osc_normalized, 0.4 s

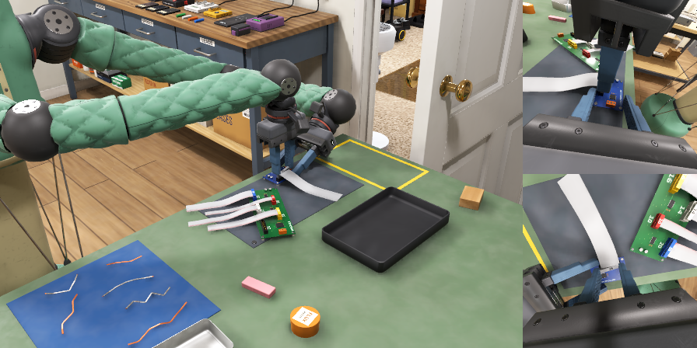R 811 393 41, 0 0 -100, -3 -100 0, 32. L 799 424 19, -1 -89 -46, -100 2 -1, 49. Camera 1584 -418 670, -62 60 -50, 71 70 -4

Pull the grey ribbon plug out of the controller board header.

[-0.005, 0.013, 0.001, 0.016, 0.001, 0.001, 0.96, -0.005, 0.006, 0.000, 0.000, 0.000, 0.001, 0.29]
